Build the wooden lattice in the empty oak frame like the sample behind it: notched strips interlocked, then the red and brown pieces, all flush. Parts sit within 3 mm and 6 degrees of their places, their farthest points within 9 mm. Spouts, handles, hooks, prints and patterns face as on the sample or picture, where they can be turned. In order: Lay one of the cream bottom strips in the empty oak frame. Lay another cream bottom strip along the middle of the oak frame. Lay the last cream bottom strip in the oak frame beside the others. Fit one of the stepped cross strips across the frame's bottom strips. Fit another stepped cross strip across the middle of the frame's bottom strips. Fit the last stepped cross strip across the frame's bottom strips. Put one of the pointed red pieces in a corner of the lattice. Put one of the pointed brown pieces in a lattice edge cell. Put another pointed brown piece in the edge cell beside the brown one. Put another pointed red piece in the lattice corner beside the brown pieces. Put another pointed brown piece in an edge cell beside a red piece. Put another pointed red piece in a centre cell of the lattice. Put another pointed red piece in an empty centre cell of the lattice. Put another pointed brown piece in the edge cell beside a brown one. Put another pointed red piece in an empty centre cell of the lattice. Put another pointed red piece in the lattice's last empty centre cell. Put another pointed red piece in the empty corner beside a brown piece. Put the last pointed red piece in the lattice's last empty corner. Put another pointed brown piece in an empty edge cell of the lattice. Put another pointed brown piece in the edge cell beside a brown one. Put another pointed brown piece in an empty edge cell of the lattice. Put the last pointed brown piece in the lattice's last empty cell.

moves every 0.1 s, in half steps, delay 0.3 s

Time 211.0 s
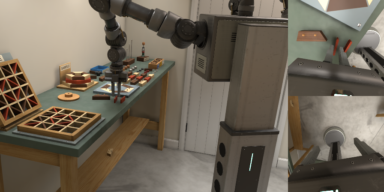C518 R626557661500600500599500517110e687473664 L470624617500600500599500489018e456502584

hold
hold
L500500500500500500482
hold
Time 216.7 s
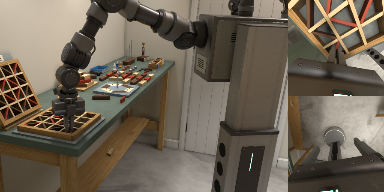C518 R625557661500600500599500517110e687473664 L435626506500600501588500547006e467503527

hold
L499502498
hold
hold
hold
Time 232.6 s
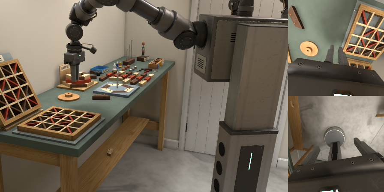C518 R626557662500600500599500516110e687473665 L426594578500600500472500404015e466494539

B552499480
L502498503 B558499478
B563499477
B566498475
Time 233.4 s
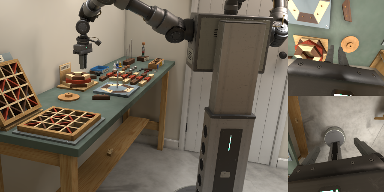C518 R632557705500600500600500504110e693473697 L424594646500600500461500408015e459494598

B560499477
B554499478
B548499482
L500498496 B540499485
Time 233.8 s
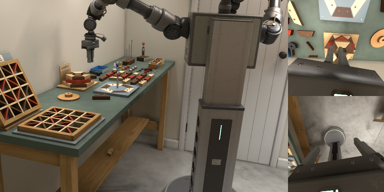C518 R639557733500600500600500497110e699473720 L427594689500600500454500411015e458494638

B532499489
B522500492
B512500496
hold
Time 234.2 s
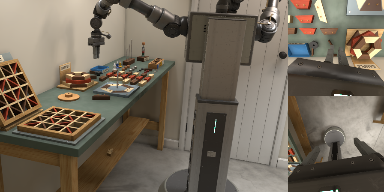C518 R645558751500600500600500492110e705473736 L431594718500600500449500414015e460494668

hold
hold
hold
hold
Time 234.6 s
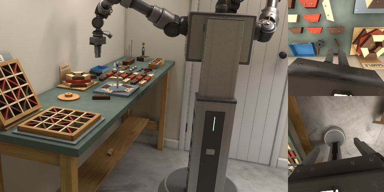C518 R646557755500600500600500491110e707473740 L431594724500600500448500414015e460494677

hold
hold
L501500497
hold
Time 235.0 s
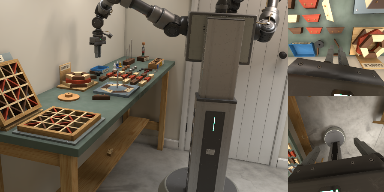C518 R646557754500600500600500491110e707473740 L432594724500600500448500414015e460494677

hold
hold
L489500531502500503500
L476500563503500505500
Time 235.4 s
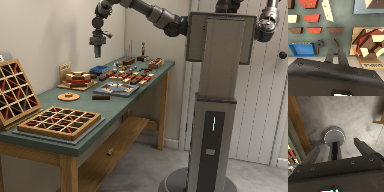C518 R646557754500600500600500491110e707473740 L432594724500600500448500414015e460494677

L468500590505500508500
L465502604507500510500
L463504612507500510500
L462512608507500510500
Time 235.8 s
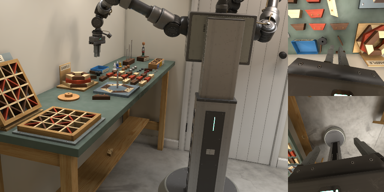C518 R646557754500600500600500491110e707473740 L429594732498600502448500414015e459496681

L472544582505500508500
L480576554
L490596525502500503500e486566530
L497594509
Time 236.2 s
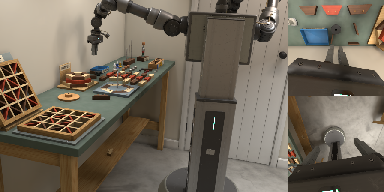C518 R646557754500600500600500491110e707473740 L421596753491599506448500414015e455504696

L500570500
L500542500
L501518502
L503508501
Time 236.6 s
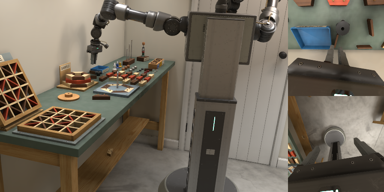C518 R646557754500600500600500491110e707473740 L419614758489599506449500414015e452517704

L502502499
hold
hold
hold
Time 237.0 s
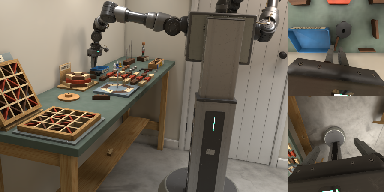C518 R646557754500600500600500491110e707473740 L419618758489599507448500414015e452522704

L500500500
L498504497
L500510496
L499512498500498500500
L500510500
L498510501
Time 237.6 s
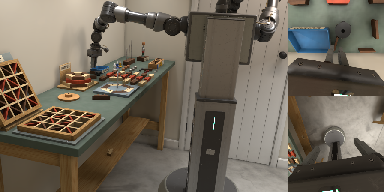C518 R646557754500600500600500491110e707473740 L419619758489599507448500414015e452522704

L498510501
L500510500
L500510500
L500510500
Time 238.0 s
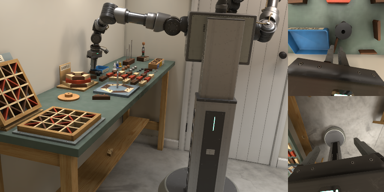C518 R646557754500600500600500491110e707473740 L419621758489599507449500414015e451524704

L498510501
L497510499
L497512499
L500510500
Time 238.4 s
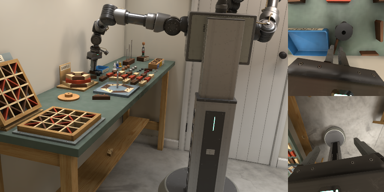C518 R646557754500600500600500491110e707473740 L419623758489599507449500414015e451526704

L501510502
L501510502
L500508500
hold
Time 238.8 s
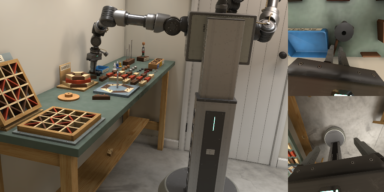C518 R646557754500600500600500491110e707473740 L418626758489599507449500414015e451528705

hold
L500500500
hold
hold
L500500500500500500485
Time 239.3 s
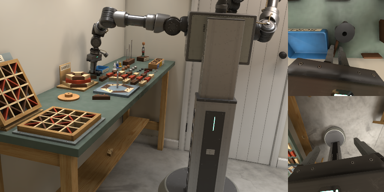C518 R646557754500600500600500491110e707473740 L418627758489599507449500414015e451530705

hold
hold
hold
L500494500
L500468500
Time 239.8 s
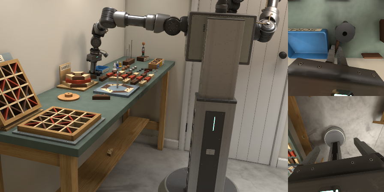C518 R646557754500600500600500491110e707473740 L418627758489599507449500414006e451530705

L500436500
L502406499
L503392498
L501386497e516420492
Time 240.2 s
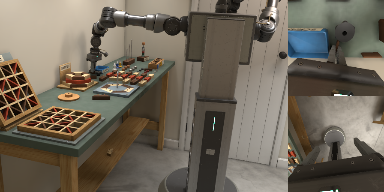C518 R646557754500600500600500491110e707473740 L418625758489599507449500414006e451528705

L499390491
L497414462499494498500
L493442426499488498500
L490472399500484496500
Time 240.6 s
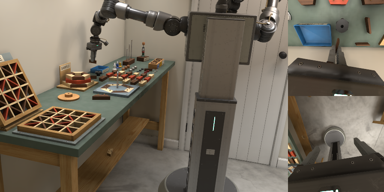C518 R646557754500600500600500491110e707473740 L418605758489599507449500414006e453513703

L488490389500482496500
L488500386498480497500
L488502386498480497500
L488500389498482497500e518476431
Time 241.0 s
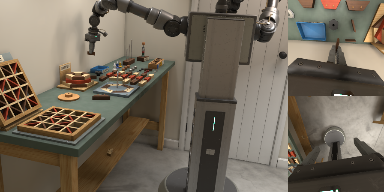C518 R646557754500600500600500491110e707473740 L417591746489599506455501411006e456502692

L489500388498482497500e518478436
L488498386498480497500e519482438
L488500386500480496500e520488439
L488500389500482496500
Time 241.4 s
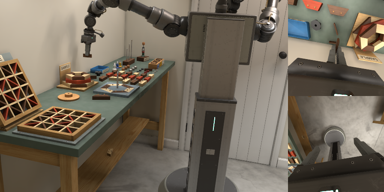C518 R646557754500600500600500491110e707473740 L414592723491600504468501405006e459498676

L488500389498482497500
L488498389499480498500
L488498386499480498500
L488500386498480497500
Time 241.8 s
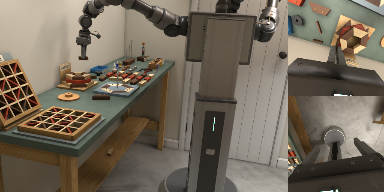C518 R646557754500600500600500491110e707473740 L412592699494600503481501402006e463495663

L488502386498480497500
L488506389500476496500
L488510386500474496500
L489520391498478497500
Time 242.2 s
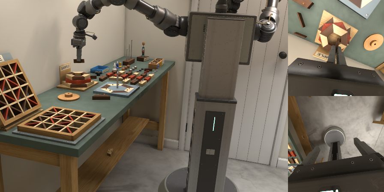C518 R646557754500600500600500491110e707473740 L410592676495600501495501400006e467495653

L489530395498486497500
L489548402499488498500
L490562411499490498500
L491572427499490498500
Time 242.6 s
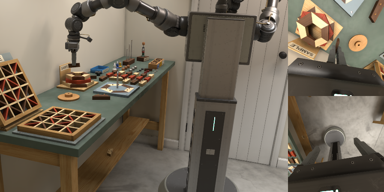C518 R646557754500600500600500491110e707473740 L407594654498600501511501401006e468499646

L493570441499490498500
L496556460498492501500
L496534476
L501514490
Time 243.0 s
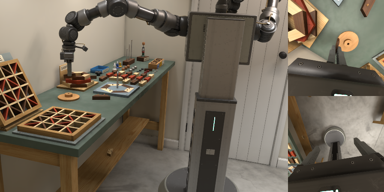C518 R646557754500600500600500491110e707473740 L406605635500600500519500402006e466511642

hold
L501500502
hold
hold
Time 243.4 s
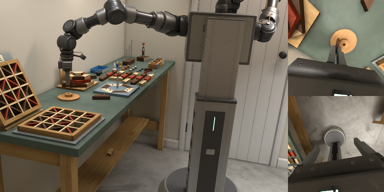C518 R646557754500600500600500491110e707473740 L405614629500600500522500403006e464518641

L500500500
B499500501
B493500510
B483500527
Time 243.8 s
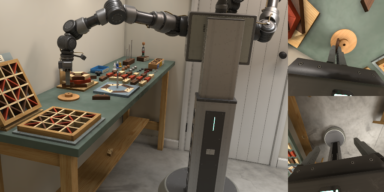C518 R646557754500600500600500491110e707473740 L405614629500600500522500403006e464518641

L499500491502500499500 B472499545
R495496489 B464498558
L500504486 B460498561
B462498557
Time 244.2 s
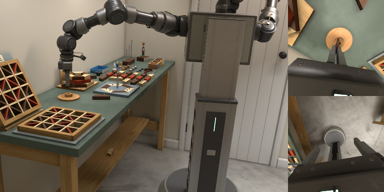C518 R644558753500600499600500494110e704473740 L406614621500600499525499403006e465518634

B469499547
L503494508 B479499532
L500494512 B491500513
R501502509 L496496512
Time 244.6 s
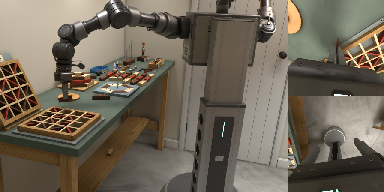C518 R626557740500600500599500511110e689473740 L417615567500600501542501409006e473519593

L497498509
hold
hold
hold
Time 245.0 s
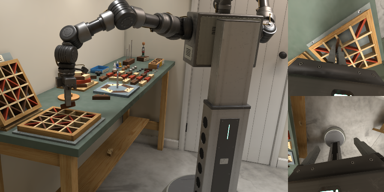C518 R622557736500600500598500517110e684473739 L423614551500600500547500412006e477519579

hold
hold
hold
L498498501495500508500
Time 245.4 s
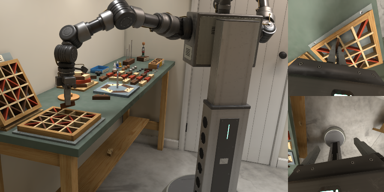C518 R623557736500600500599500517110e684473739 L423614552500600500547500412006e476519580

L497498499493500514500
L497496499490500521500
L497496502487502525500
L495504503490502521500
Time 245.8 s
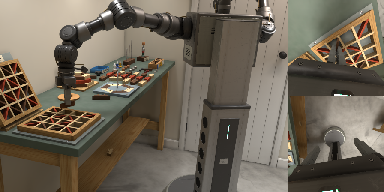C518 R622557737500600500599500517110e684473739 L422614553499600499547500412006e477518579

L495514503494500513500
L496520500497500507500
L494520499
L497514499
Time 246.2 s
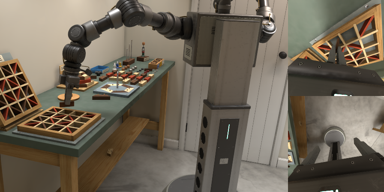C518 R623557736500600500599500517110e684473739 L421614553484598491546500411006e487515572

hold
L502500499
hold
hold
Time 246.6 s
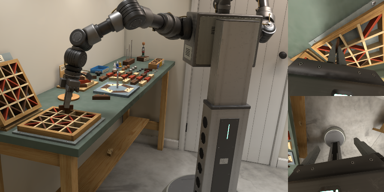C518 R622557736500600500599500517110e684473739 L420618553481598490546500411006e487518571

hold
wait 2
L500504500
L500508500502500499500
L503510501
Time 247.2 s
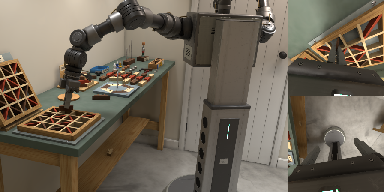C518 R622557736500600500599500517110e684473739 L420618553481598490546500411006e487518571

L506508501503498498500
L506508501502498496500
L504508502505500492500
L501510502505500492500
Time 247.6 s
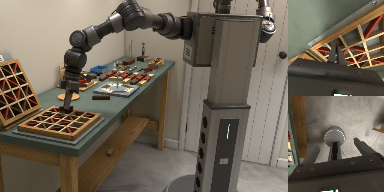C518 R622557736500600500599500517110e684473739 L421619553481598491546500411006e487519571

L499512503505500492500
L499514503
L499514503502500496500
L501516502502500496500
